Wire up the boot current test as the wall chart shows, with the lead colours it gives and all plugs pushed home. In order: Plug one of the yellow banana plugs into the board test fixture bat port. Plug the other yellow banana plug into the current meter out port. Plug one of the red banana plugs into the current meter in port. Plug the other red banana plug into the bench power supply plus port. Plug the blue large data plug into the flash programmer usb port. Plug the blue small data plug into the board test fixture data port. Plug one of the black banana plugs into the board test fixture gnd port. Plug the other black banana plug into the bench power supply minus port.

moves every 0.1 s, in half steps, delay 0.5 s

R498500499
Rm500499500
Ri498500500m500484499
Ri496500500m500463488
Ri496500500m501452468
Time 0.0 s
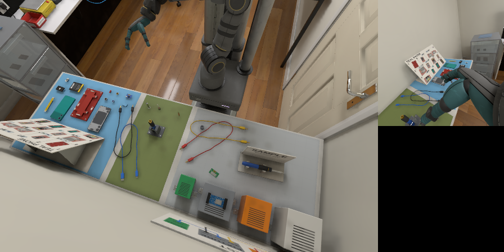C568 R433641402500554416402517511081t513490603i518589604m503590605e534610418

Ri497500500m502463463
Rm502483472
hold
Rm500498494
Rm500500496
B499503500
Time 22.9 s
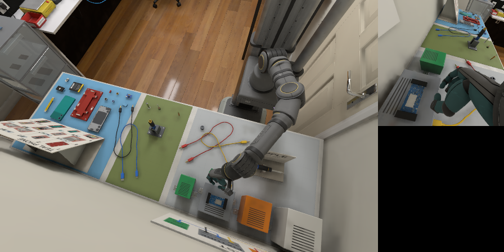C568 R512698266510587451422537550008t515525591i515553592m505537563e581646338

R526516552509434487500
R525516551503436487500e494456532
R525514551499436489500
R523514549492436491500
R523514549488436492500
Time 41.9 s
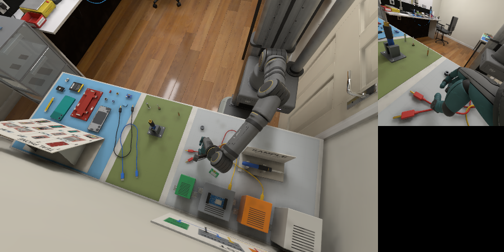C568 R493713308456590498515510598007t515525590i515554591m506536562e563650339

hold
R490514499t500503500i501496500
R481528497500498500500t500503499i501496499m500500499
R476542497t500501500i500498500m500501500
R476542497t500500499i500498499
R482536500499498502500t501505497i501494497m500500498
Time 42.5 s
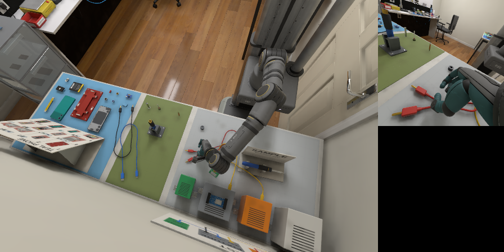C568 R493718308456590497515510598007t515525590i515554591m506536563e562652338

R489526501t500502501i500500501m499500500
R492516501t500504499i500496499m500500499
R493508502t499499502i499503502m500500501
R493504502
R494502500
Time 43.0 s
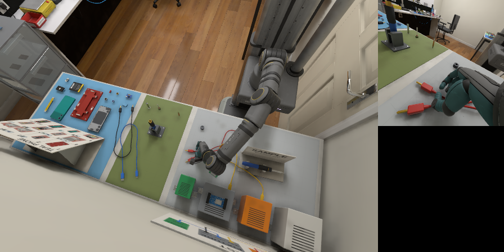C568 R489725307456590497514510598002t515528589i515549590m506537562e558659338

R497502500
hold
hold
Rt500499500
Rt500503500i500498500
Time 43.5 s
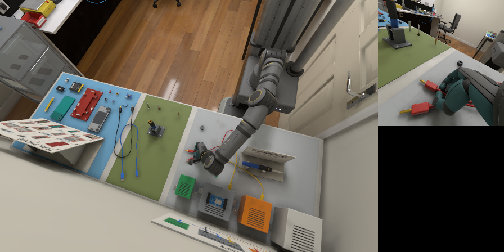C568 R487727307455589496514511598001t514530590i515550591m506537562e557660338

Rt500505500i500495500
hold
Rt500501500i500497500
Rt501505497i501495497m500500499
Rt502511493i502489493m500500497
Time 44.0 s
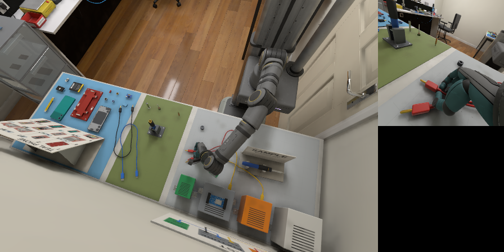C568 R487727307455589496514511598001t514530590i515549591m506537562e557660338

Rt502516490i503486490
R499494502t502511494i502490494m500500497
R499488502t501506497i500494497m500500497
R499478502
R500468500m500500497
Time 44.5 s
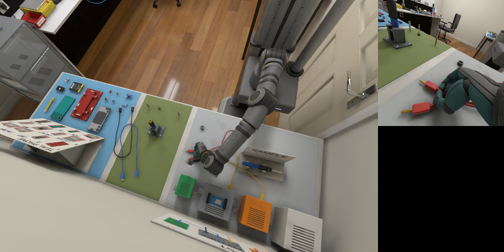C568 R487727307455589496514511598000t515533590i516546591m506537561e557660338

R500458500
R500452500
R499456502m500500498
R500464500
R500478500
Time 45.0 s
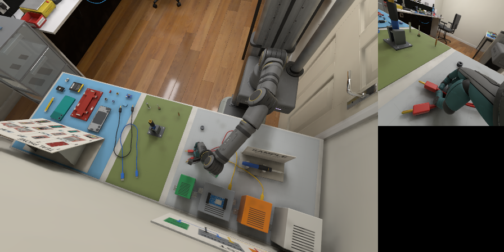C568 R487725307455589496513511598000t515533590i516546591m506537557e557659338

R500488500m500501499
hold
hold
hold
hold
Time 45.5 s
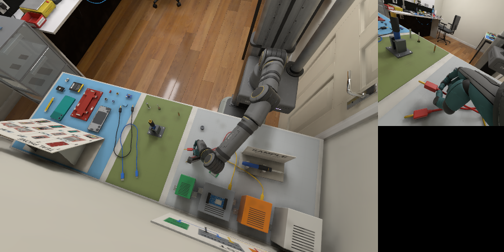C568 R487717307455589496513511598000t515533590i516546591m506537554e558655339

hold
hold
R502500501
hold
hold
R500500500
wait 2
R511484494501494498500
R526470483501488498500
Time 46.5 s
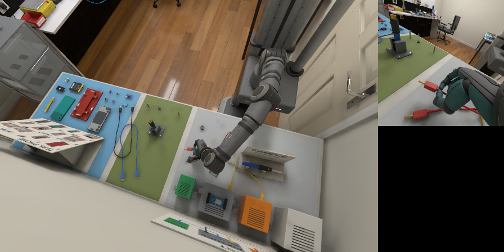C568 R487716307455589496513511598000t515533590i516546591m506538553e558654339

R546460468503478500500
R562458456503468500500
R576464447504460501500
R582470442504454501500
R585478442504450501500
R584482443506446500500
R584486443506444500500t501508496i501493496m500500499
